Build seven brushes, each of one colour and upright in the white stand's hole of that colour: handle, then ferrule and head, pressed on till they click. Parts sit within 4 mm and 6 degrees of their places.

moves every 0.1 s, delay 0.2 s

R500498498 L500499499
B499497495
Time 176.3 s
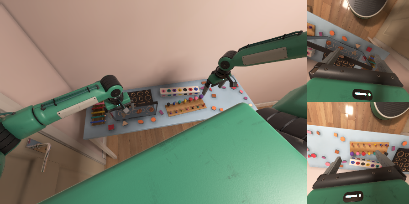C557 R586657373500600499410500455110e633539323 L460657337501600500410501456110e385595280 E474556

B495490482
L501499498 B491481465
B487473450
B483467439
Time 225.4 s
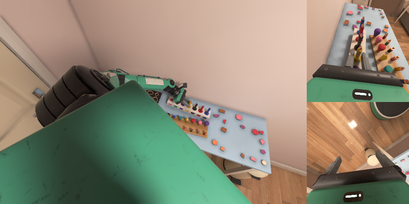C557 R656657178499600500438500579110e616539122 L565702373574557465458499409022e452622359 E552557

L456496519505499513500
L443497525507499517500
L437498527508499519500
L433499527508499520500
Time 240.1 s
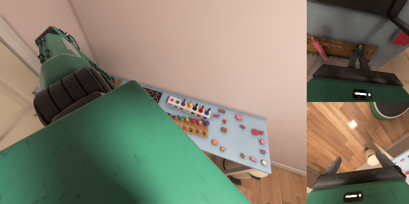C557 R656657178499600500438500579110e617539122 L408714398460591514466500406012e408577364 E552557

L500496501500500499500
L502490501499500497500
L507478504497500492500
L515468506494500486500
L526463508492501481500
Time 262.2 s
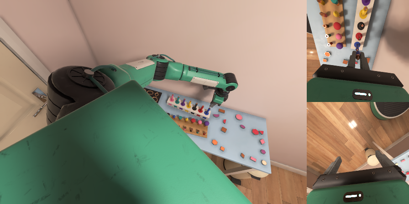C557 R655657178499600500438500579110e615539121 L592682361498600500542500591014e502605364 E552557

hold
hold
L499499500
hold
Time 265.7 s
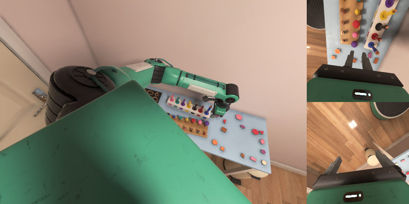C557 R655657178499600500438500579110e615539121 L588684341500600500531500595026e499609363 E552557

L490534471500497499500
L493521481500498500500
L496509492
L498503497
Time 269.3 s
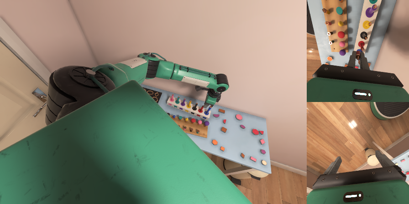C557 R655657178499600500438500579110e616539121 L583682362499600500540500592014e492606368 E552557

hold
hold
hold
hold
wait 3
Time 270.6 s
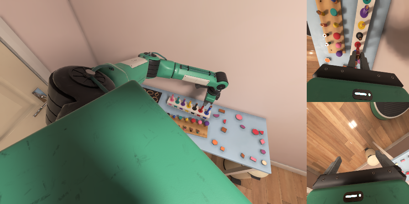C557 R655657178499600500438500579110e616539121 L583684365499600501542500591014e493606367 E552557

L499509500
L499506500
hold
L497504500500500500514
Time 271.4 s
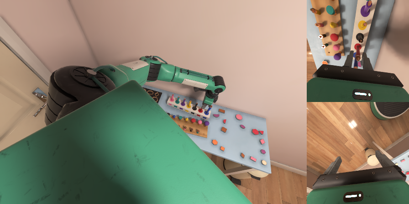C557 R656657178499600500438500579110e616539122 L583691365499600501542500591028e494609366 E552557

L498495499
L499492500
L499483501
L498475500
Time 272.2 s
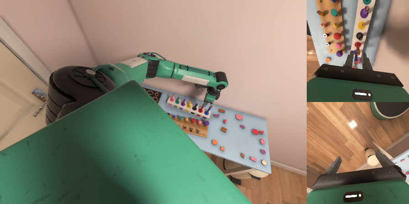C557 R655657178499600500438500579110e615539121 L583683364499600501542499591026e491605368 E552557

L475512461499497500500
L475526459499497500500
L476535459500497500500
L478539461500497500500
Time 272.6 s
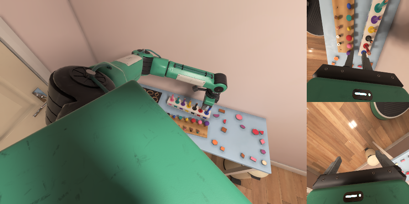C557 R655657178499600500438500579110e616539121 L575677352500600501537500593026e485605370 E552557

L480541465500495500500
L483539472500493499500
L489529481500494499500
L493519489499495500500
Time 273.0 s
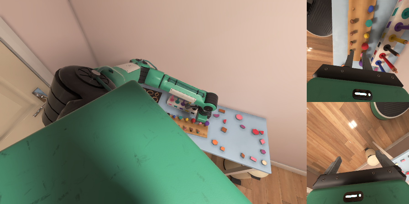C557 R655657178499600500438500579110e616539121 L567691338499600501533500594026e481614365 E552557

L497509496
hold
hold
hold
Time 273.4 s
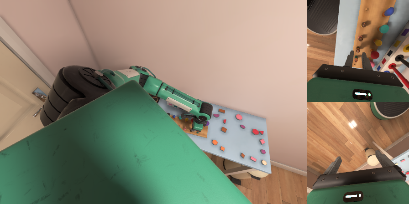C557 R656657178499600500438500579110e616539121 L563702330500600500525500597026e479619361 E552557

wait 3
L499503500
L499509500
L498517500
L498521501
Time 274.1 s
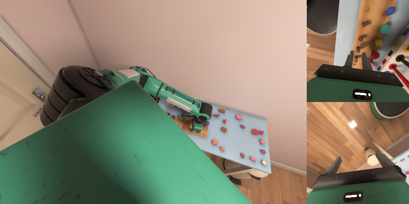C557 R656657178499600500438500579110e616539121 L563703330500600500525500597026e479620361 E552557

L499519501500500499500
L499514501
L499508500
L499503500501500500474
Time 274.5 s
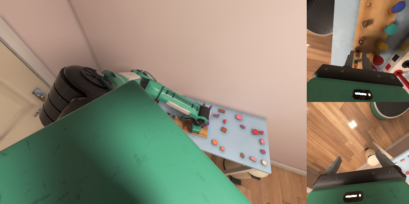C557 R655657178499600500438500579110e616539121 L563711331500600500525500597026e480622358 E552557

hold
hold
hold
hold
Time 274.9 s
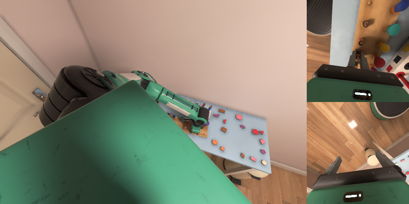C557 R656657178499600500438500579110e616539121 L563713331500600500525500597014e481623357 E552557

L499495500e502496503
L499489501
L500476505500501500500
L502464511499502500500
L506456524499504500500
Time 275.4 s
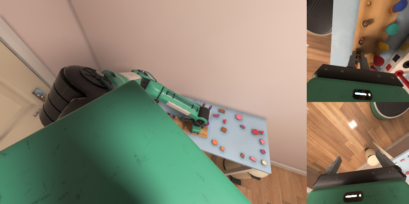C557 R655657178499600500438500579110e616539121 L563711331500600501525499597014e481622359 E552557

L509455536500505500500
L512460548500505500500
L513467554500505501500
L513474556500506501500
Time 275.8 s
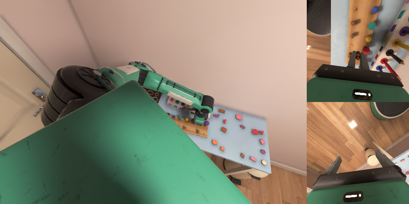C557 R656657178499600500438500579110e616539121 L566695340500600500530500595014e479614365 E552557

L512480553500506500500e510480510
L508487540500505500500
L505492526501504500500
L501497511501503500500
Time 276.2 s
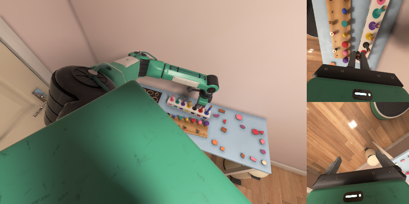C557 R655657178499600500438500579110e616539121 L572683362499600500538501593014e482605371 E552557

hold
hold
L499499500
hold
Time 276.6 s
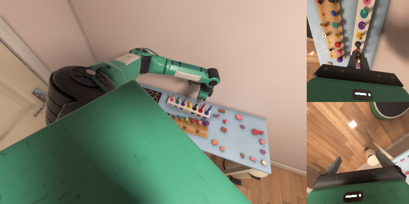C557 R655657178499600500438500579110e616539121 L573682369499600500542500591014e483603372 E552557

hold
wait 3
L498501500
L498502501499500499500
L498505501
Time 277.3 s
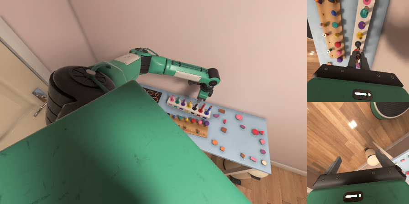C557 R655657178499600500438500579110e616539121 L573682369499600501542500591014e483603372 E552557

L498508502499500499500
L499512501499500499500
L499514501
L499514500
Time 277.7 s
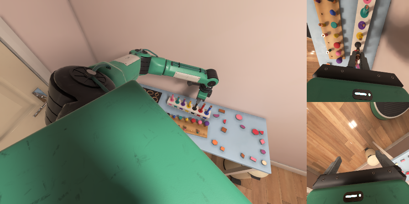C557 R655657178499600500438500579110e616539121 L573685369500600499542501591014e483604371 E552557

L499512499
L499508500
L499504500
hold
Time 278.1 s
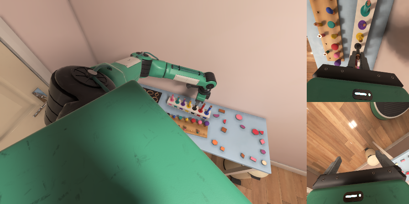C557 R655657178499600500438500579110e616539121 L573690369500600499542501591014e484607369 E552557

L498503500500500500514
L498503501500500500512
hold
L499499500
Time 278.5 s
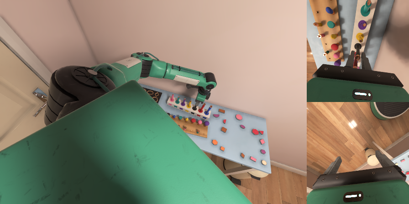C557 R656657178499600500438500579110e616539121 L573691369500600499542501591028e484607369 E552557

hold
L498495500
L498490501
L499478500
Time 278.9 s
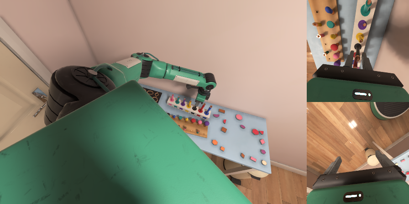C557 R655657178499600500438500579110e616539121 L573691369500600499542501591026e484607369 E552557

L498466498
L492459491500498500500
L483460483500497500500
L473475471500495500500e478491508
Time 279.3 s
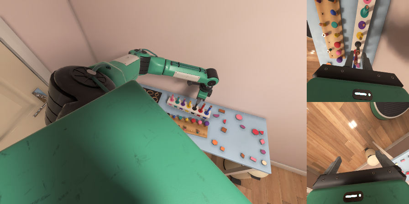C557 R655657178499600500438500579110e615539121 L573681369500600499542501591026e482604371 E552557

L465494463500494500500
L462515460500494500500
L462528461500494500500
L464538464500495501500
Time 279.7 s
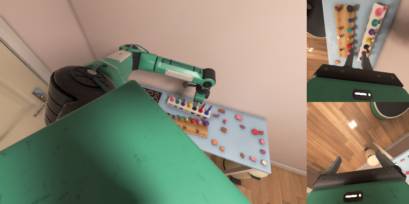C557 R655657178499600500438500579110e616539121 L564672359501600500536500593026e472600375 E552557

L468543467500496501500
L473545472500496500500
L477544477
L484535485500498500500
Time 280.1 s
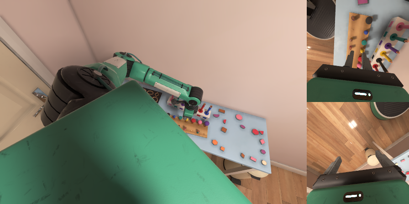C557 R656657178499600500438500579110e616539121 L548689342500600500528500596026e463608371 E552557

L491523491
L496511496
hold
hold
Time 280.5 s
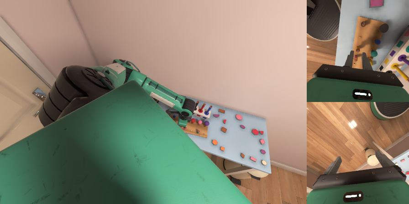C557 R656657178499600500438500579110e616539121 L543702336500600500525500597026e461614366 E552557

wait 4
L499503501
L499508502e504501500
L499516501e505504498
L500521502
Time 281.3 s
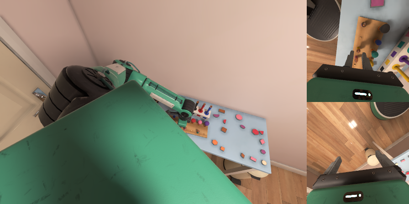C557 R656657178499600500438500579110e616539121 L543703336500600500525500597026e461615366 E552557

L499520500
L499514500
L498508500
L499503500500500500474
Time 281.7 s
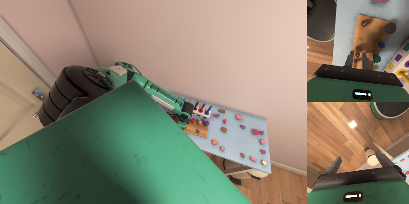C557 R656657178499600500438500579110e616539121 L543710337500600500526500597026e463617364 E552557

hold
hold
hold
hold
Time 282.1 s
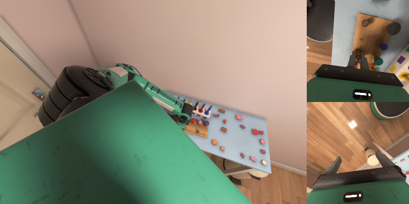C557 R656657178499600500438500579110e616539121 L543713336500600500526500597014e463618364 E552557

L499495500
L499489502
L502477508500501499500
L507466515499502500500
L514459527499503500500
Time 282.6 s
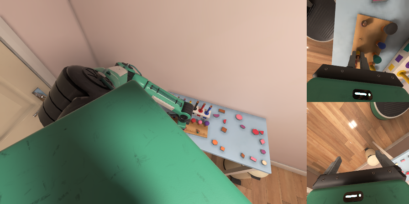C557 R656657178499600500438500579110e616539121 L543710337500600500526500597014e463617364 E552557

L521458538500504500500
L525461546500505500500
L528466550500505501500e520479512
L528472550500506501500
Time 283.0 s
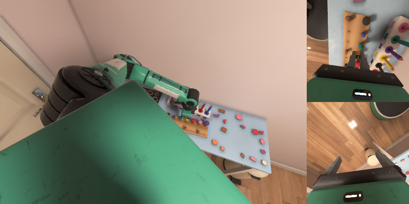C557 R656657178499600500438500579110e616539121 L550693350500600500530500595014e463610370 E552557

L526477548501507500500
L518485536501506499500
L511491522501504499500
L504496509501502500500
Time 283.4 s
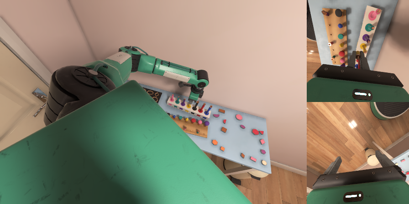C557 R655657178499600500438500579110e616539121 L562683370499600500539500592014e471602374 E552557

L500498503500501500500
hold
hold
L499500500
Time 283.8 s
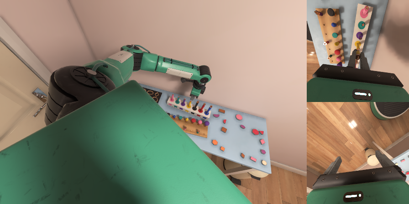C557 R655657178499600500438500579110e616539121 L564681374499600500542500591014e474601374 E552557

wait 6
L498503500
L498506501
L499512501
L499515501
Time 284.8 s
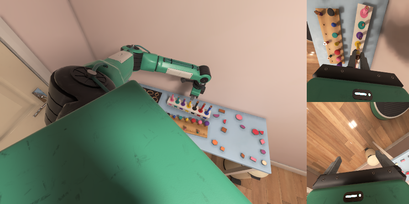C557 R656657178499600500438500579110e616539121 L564682374499600500542500591014e474601374 E552557

L499516500
L499513500
L499509499
L498506500
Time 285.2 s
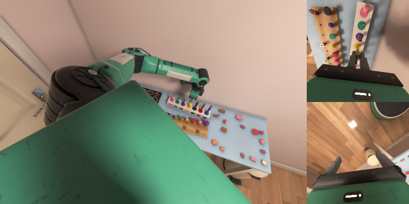C557 R656657178499600500438500579110e616539121 L564688374499600500542500591014e475604372 E552557

hold
L498504500500500500514
L498504500500500500512
hold
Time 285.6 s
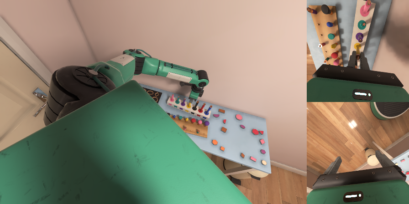C557 R656657178499600500438500579110e616539122 L564690374500600500542500591014e476605372 E552557

hold
hold
L498494500
L499489500
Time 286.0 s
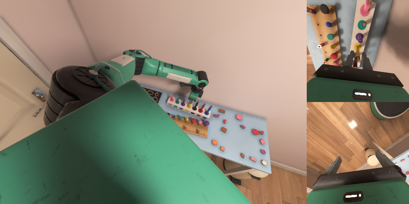C557 R655657178499600500438500579110e616539121 L564691374499600500542500591026e475605371 E552557

L499477500
L498467499500498500500e496485508
L490462494500494500500
L480464486500490500500
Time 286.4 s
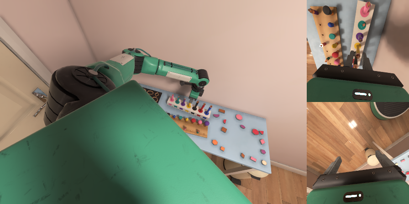C557 R655657178499600500438500579110e616539121 L564687374500600501542500591026e474603373 E552557

L465480475500486500500
L455497467499483500500
L450515463499483500500
L451526463499484500500
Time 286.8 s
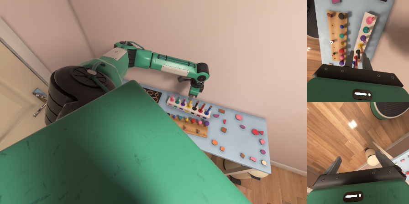C557 R655657178499600500438500579110e616539121 L558674370500600501532499595026e465598376 E552557

L454535464500486500500
L457539466500487500500e475510491
L462543470499488500500
L467543475499490500500
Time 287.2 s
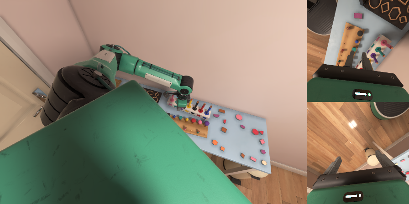C557 R656657178499600500438500579110e616540121 L537683353500600501506499600026e450601373 E552557

L476535483500494500500
L485523490500496500500
L494511495
hold
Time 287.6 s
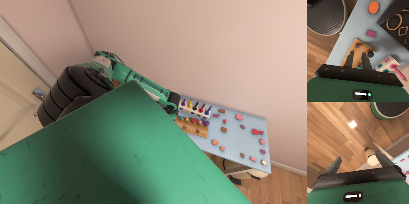C557 R656657178499600500438500579110e616539121 L524698343500600500493500600026e443606369 E552557

L499500500
hold
hold
hold
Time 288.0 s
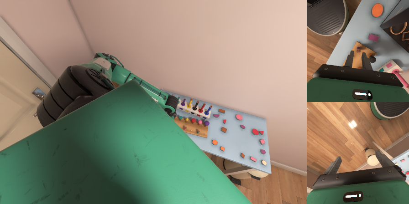C557 R656657178499600500438500579110e616539121 L522703342500600500490500600026e442607368 E552557

hold
L500503501
L500508502
L499516501
L498521501
L498520500
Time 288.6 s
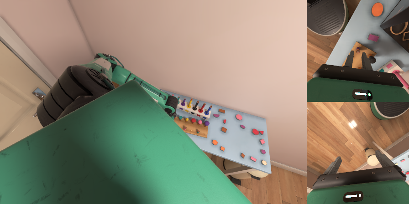C557 R656657178499600500438500579110e616539121 L522704342500600500490500600026e443608368 E552557

L499514500
L500507500
L500503500500500499474
L499500500
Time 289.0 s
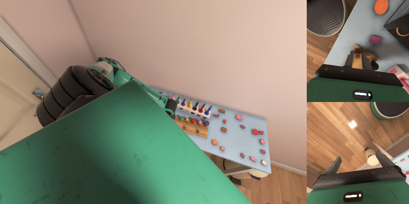C557 R656657178499600500438500579110e616539121 L522712342500600500490500600026e444611366 E552557

hold
hold
hold
L499496500
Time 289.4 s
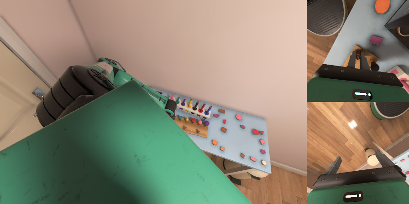C557 R656657178499600500438500579110e616539121 L522713342500600500490500600014e444612366 E552557

L500491500
L505479500500502500500
L512468503500504500500
L523461513500506500500e514486512
L530461523500509501500e520485513
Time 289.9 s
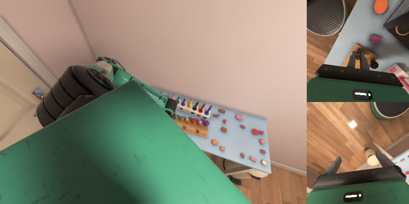C557 R656657178499600500438500579110e616539121 L522710342500600500491500600013e444610367 E552557

L535465534500511501500e524486513
L536470542500513500500
L536474547500514500500
L534477548501515500500
